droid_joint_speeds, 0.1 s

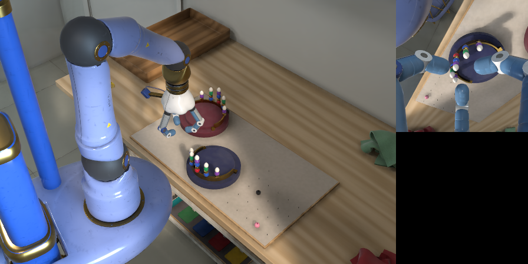R joints -48 -9 -26 138 -5 49 10, 305 88 192, 0 0 -100, 97 25 0, 33, tips 0 -25 132, 21 12 132, -21 12 132. Torso joints 527. Base. Camera -158 -833 1141, 36 64 -68, 86 -50 -1

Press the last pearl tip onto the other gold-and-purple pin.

done
